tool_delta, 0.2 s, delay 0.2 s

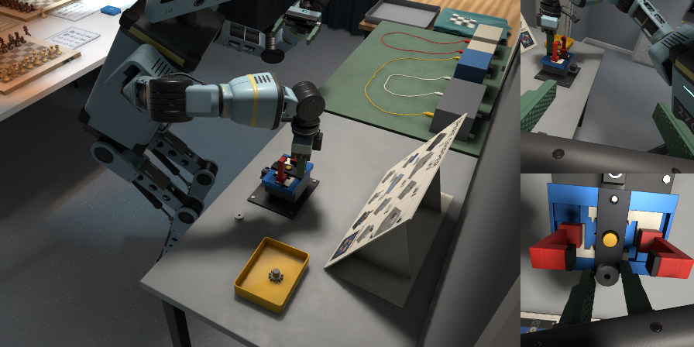R 112 763 894, 0 100 0, 21 0 98, 29. L 102 608 1364, -43 21 -88, -90 -4 44, 110. Base. Camera 870, 0 66 75, 100 0 0

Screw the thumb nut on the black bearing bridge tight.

R500500501500500402500 L500500500 B500500500
